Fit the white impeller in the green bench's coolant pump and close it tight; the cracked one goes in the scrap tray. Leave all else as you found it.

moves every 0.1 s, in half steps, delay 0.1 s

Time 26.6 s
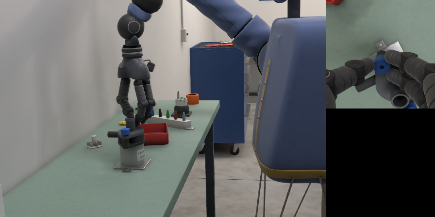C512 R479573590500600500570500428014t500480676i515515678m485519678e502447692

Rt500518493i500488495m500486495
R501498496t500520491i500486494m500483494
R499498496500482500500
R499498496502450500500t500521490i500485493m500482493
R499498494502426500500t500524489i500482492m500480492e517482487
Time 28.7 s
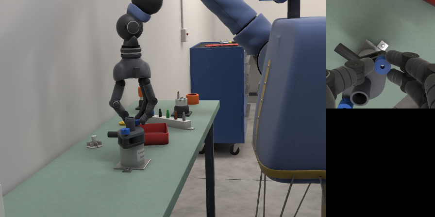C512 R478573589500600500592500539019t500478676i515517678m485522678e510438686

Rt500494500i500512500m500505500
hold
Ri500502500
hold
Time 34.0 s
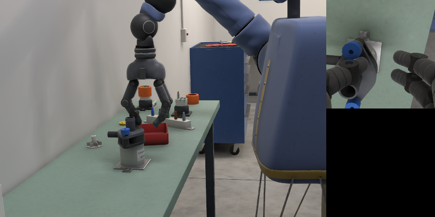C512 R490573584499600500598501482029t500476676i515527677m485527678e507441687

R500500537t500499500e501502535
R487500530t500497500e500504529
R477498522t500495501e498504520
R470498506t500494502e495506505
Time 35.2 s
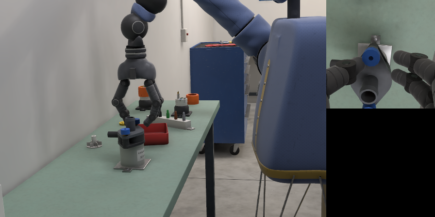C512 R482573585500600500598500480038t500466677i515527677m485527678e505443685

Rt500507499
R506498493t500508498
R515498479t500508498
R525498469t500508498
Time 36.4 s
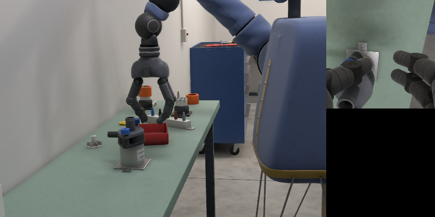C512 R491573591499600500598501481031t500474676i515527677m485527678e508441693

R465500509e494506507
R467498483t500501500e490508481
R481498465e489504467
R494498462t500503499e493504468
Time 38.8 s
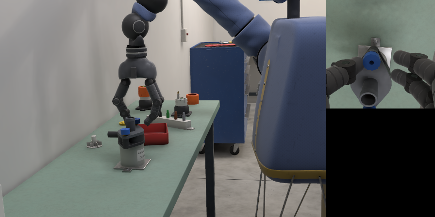C512 R483573585500600500598500481037t500468677i515527677m485527678e505443684

R534498483e498500491
R540498507t500501500e503498515
R531498525t500496501e503498531
R519498535e502500535
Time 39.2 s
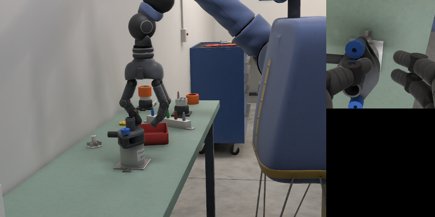C512 R488573582499600500598501481029t500476675i515527677m485527678e506442684

R510498539t500495502e502500539
R504502538t500494502e502502537
R490502537t500494502e502504537
R476500534t500495502e499506531
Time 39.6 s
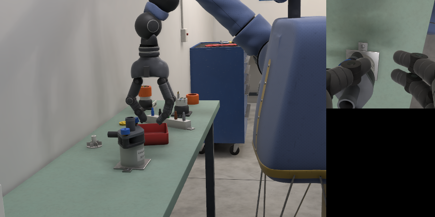C512 R491573591499600500598501481032t500472676i515527677m485527678e507442693

R468498517t500499500e497506516
R462496496t500501500e493506494
R458496475t500502499e490506473
R461494463
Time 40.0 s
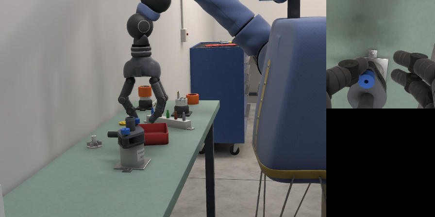C512 R483573594500600500598500481034t500470677i515527677m485527678e506443693

R475494472
hold
hold
hold
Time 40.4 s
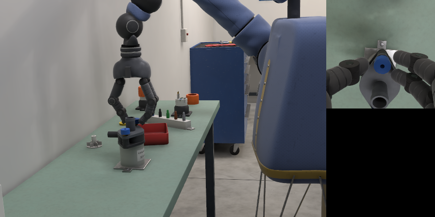C512 R479572589500600500598500481033t500472676i515527677m485527678e505443690

Rt500504500i500497501m500496500
Rt500512500i500489501m500488500
Ri500489500m500488500
Rt500502499i500498499m500498499
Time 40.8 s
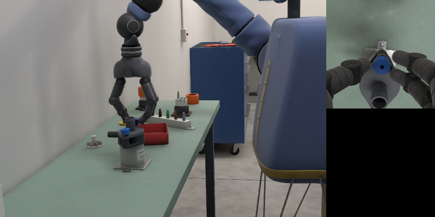C512 R479572589500600500598500481020t500479677i515522679m485520678e505443689

Rt500505498i500497498m500496498
Rt500510496i500494498m500492497
Rt500513495i500491497m500490497
R501496496t500509496i500494498m500492497
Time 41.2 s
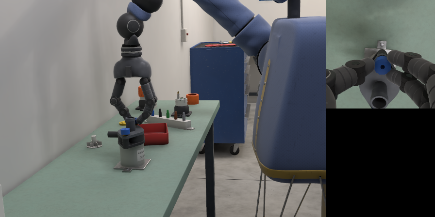C512 R479572589500600500598500481015t500481676i515518677m485519678e505443689

R503494497500494500500t500508498m500492498
R503494497500462500500t500507498
R503496497500426500500e517482487
R501498494502408500500t500509497m500492497
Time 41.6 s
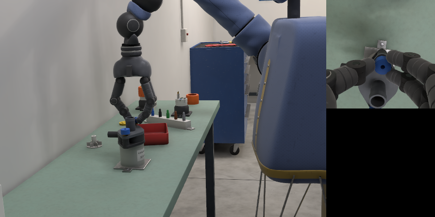C512 R479572589500600500600500492014t500481676i515517677m485519678e506442689

R503498495502412500500t500510496i500494498m500491496
R503496497500444500500t500511495i500493498m500490496
R502492498500478500500t500512495
R502486498m500490496e508492502
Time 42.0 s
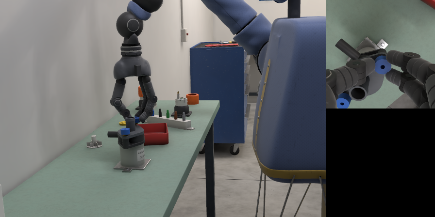C512 R479571589500600500588500548014t500482676i515517677m485519678e511438686

R503482497t500507498i500496499m500493498e510492502
R506478499500504500500e510492508
R509476504500508500500
R518484512500516500500t500508497m500492497
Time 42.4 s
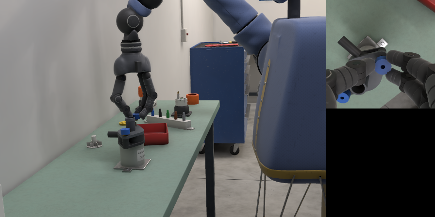C512 R479568589500600500588500548014t500481676i515517677m485519678e513436687

R526496520500524500500
R533506526500530500500
R539516529500534500500
R539530529500534500500i500494498e485516532
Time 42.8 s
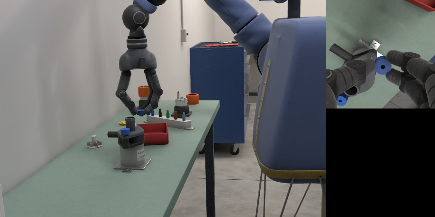C512 R485568594499600500595501530014t500481676i515517677m485519678e513437695

R535544526500532498500t500510496m500491497e480522526
R532562521500528498500t500511495i500492497m500490496e468532515
R527578518500524498500t500512495m500489496e458542507
R520586513500516500500e452546496
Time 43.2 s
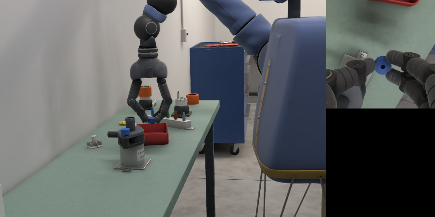C512 R492579600500600500600500508014t500482676i515517677m485519678e507443698

R514588509500512500500t500509497i500494498m500491497e451548489
R509576504t500510496i500493497m500490496e458544487
R506558501t500511496i500492497m500489496
R504534499
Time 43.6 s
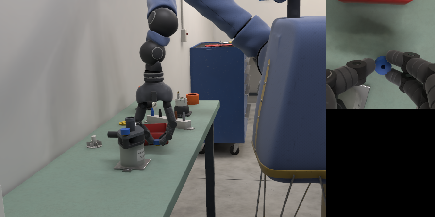C512 R494595602500600500600500501014t500482676i515517677m485519678e500450695

R502514498t500507498i500496499m500492498
hold
Rt500509496i500495498m500492497
R500502498t500511496i500494498m500491497
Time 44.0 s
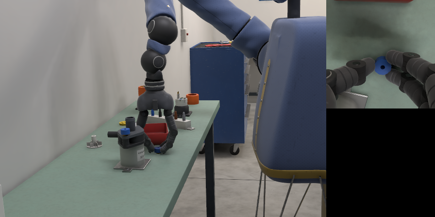C512 R494599602500600500600500501014t500481676i515517677m485518678e497453694

Rt500512495i500493497m500490496
Rt500509496i500495498m500492497
Rt500503499i500498499m500497499
Rt500499500i500501500m500501500
Rt500498500i500502500m500502500
Rt500497500i500503500m500503500
Rt500496500i500504500m500504500
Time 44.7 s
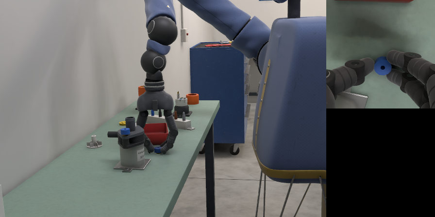C512 R494600602500600500600500501019t500479676i515519677m485521678e497453694

Rt500493500i500508501m500507500
Rm500505500
hold
Ri500502501
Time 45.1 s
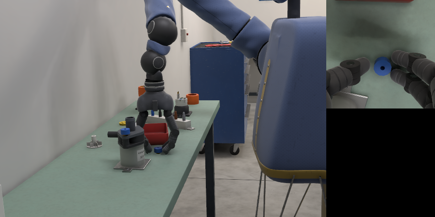C512 R494600602500600500600500501032t500472676i515526677m485527678e497453694

R502498498500502500500
hold
R503494497
R503484497
